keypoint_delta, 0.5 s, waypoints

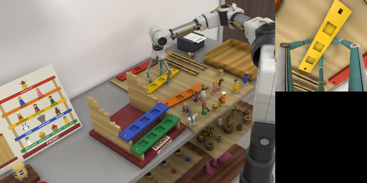R 36 1008 1535, 0 100 0, -76 0 66, 87, tips 0 -50 199, 43 25 200, -43 25 199. Base. Camera 1028, -5 57 82, 100 9 0

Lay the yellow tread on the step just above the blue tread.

R500500500477500520522500481t500515499i486490499m515491499 B500500500
